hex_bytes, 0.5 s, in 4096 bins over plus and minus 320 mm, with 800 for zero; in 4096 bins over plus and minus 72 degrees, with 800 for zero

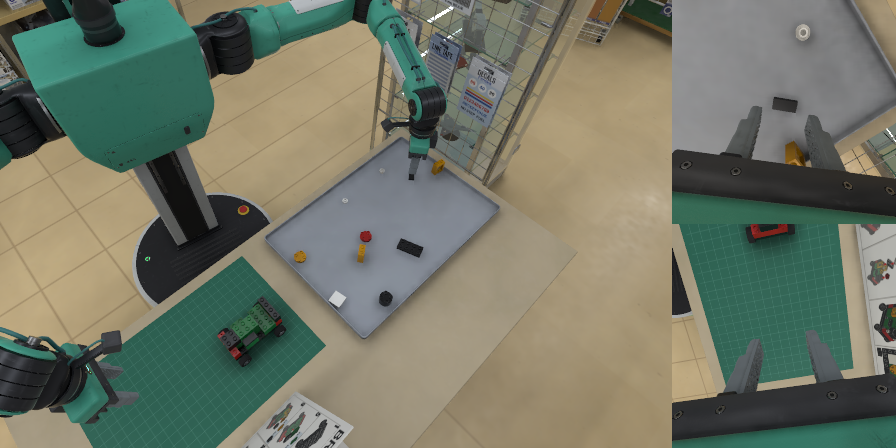R -352 749 165, 19 97 17, 68 -1 -74, 46. L 227 898 797, 0 100 0, 15 0 99, 46. Base. Camera 963, 1 84 55, 100 -1 0

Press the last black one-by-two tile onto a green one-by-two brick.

8008008008008008009577F980890E7FF8027F1949800800800
